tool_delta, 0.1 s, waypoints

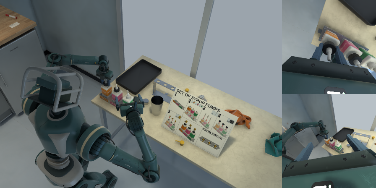R -54 976 864, -21 23 95, 98 3 21, 110. L -236 1270 1263, 0 100 0, 93 0 -37, 39. Base. Camera 1420, 1 74 68, 100 -1 0

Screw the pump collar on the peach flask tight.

L500500500500500509494 B500500500
